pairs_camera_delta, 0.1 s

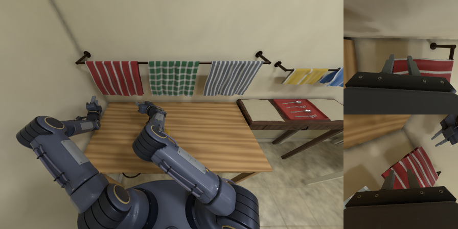R -227 -76 807, -70 -39 60, -68 10 -73, 33. L -554 -107 828, -29 -79 55, 8 -59 -81, 33. Base. Head 0 49. Camera 1597, 0 -66 -75

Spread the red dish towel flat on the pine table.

R: position x=+16 y=-6 z=+8 rotation rx=+6.9 ry=+2.6 rz=-1.6 | L: position x=+12 y=+6 z=+9 rotation rx=+4.4 ry=+1.7 rz=+1.8 grip=-3 | base forward=+0 left=+0 turn_left=+0.0 | head pan=-0.1 tilt=+0.0
